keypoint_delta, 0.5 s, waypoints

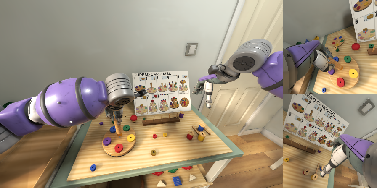R 279 229 378, 0 100 0, 2 0 100, 96, tips 15 -12 123, 21 106 124, 4 106 125, -13 107 122. L -111 308 319, 0 100 0, 62 0 -78, 19, tips 16 -29 124, 24 -62 125, 6 -63 126, -10 -43 56. Base. Head -8 29. Camera 460, 0 48 88, 100 0 0

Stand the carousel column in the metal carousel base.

R500500500t500500500 L500503500491500511509500488t502478493i498510497m500512495r500501500 B500500500
